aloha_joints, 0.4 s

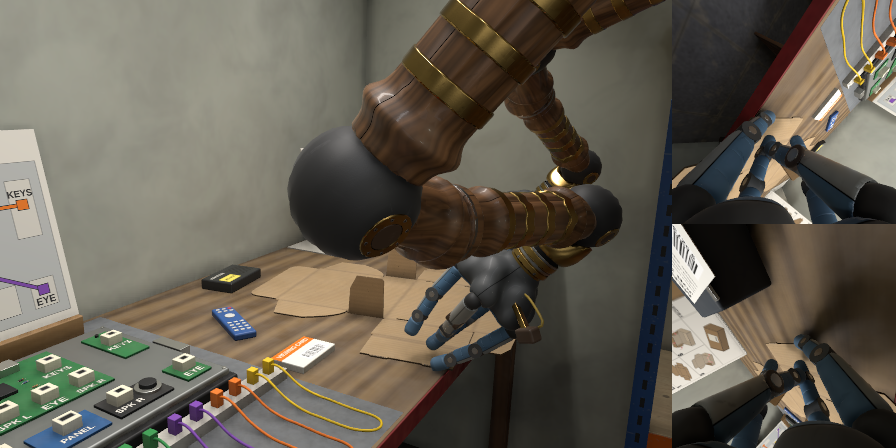R joints -12 70 125 92 -26 -81 124, 692 -466 44, 64 24 -73, -54 82 -21, 0, tips 0 29 159, 30 4 189, -1 38 190, -32 4 190. L joints 35 44 -128 114 -4 -107 11, 481 49 43, 63 27 -73, -19 96 19, 0, tips 0 -25 162, 29 -3 189, -1 -34 190, -32 -4 189. Torso joints 444. Base. Camera 30 727 401, 68 -70 -22, -72 -69 1
[0.610, 0.769, -2.228, 1.997, -0.069, -1.868, 0.197, 0.00, 0.000, -0.025, 0.162, 0.029, -0.003, 0.189, -0.001, -0.034, 0.190, -0.032, -0.004, 0.189, -0.206, 1.226, 2.184, 1.601, -0.454, -1.414, 2.162, 0.00, 0.000, 0.029, 0.159, 0.030, 0.004, 0.189, -0.001, 0.038, 0.190, -0.032, 0.004, 0.190, 0.444, 0.000, 0.000, 0.000]

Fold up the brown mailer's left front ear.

[0.680, 0.790, -2.295, 2.039, -0.138, -1.774, 0.289, 0.00, 0.000, -0.027, 0.161, 0.033, -0.006, 0.190, -0.001, -0.033, 0.189, -0.032, -0.004, 0.189, -0.140, 1.233, 2.177, 1.537, -0.553, -1.473, 2.258, 0.00, 0.000, 0.031, 0.158, 0.032, 0.005, 0.190, -0.001, 0.036, 0.190, -0.032, 0.004, 0.190, 0.444, 0.000, 0.000, 0.000]
